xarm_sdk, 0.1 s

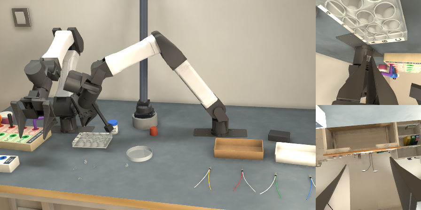R 356 -296 121, 86 3 -51, -7 100 -6, 75. L 152 -197 69, -45 -53 -72, 76 -65 0, 7. Camera 1436 312 669, -91 -16 -37, -15 99 -5
right.set_servo_cartesian([356.3, -295.6, 121.3, -173.1, 58.9, -170.1])
right.set_gripper_position(850)
left.set_servo_cartesian([151.7, -197.2, 68.9, 179.9, 43.7, 49.3])
left.set_gripper_position(85)

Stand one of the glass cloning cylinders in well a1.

right.set_servo_cartesian([356.3, -295.5, 121.3, -173.1, 58.9, -170.1])
left.set_servo_cartesian([150.0, -197.5, 60.7, 180.0, 43.9, 49.7])
left.set_gripper_position(75)
